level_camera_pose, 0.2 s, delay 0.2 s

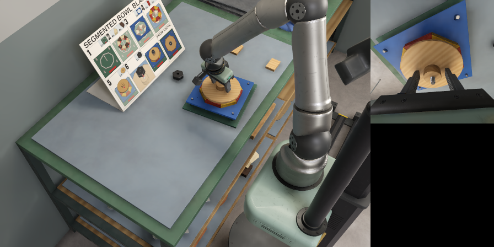R 125 1069 994, 22 95 23, -72 0 69, 58. Camera 1162, -1 80 61, 100 1 0
R531767499522595523428500569058

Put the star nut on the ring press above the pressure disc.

R528756501520596521422503563058
